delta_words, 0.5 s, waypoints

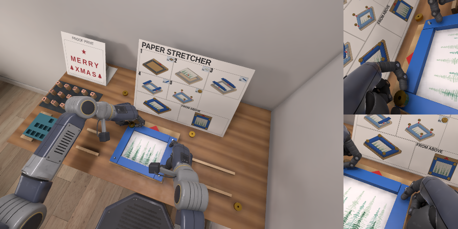R 6 623 153, -40 90 15, 35 0 94, 48, tips 17 3 124, 15 90 124, 6 43 74, -10 40 66, -22 39 59. L -143 637 283, 0 100 0, -90 0 -44, 7, tips 4 -31 106, 31 -63 108, 6 -44 70, -10 -41 62, -21 -41 56. Base. Camera 1470, 3 88 47, 100 -4 0

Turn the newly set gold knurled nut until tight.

R left 2 down 9 near 3 tipnear 1 close 4t497502500i499497500m500500500r500500500l500500500 L right 0 open 7t516504500i486496500m500500499r500500500l500500499 B500500500
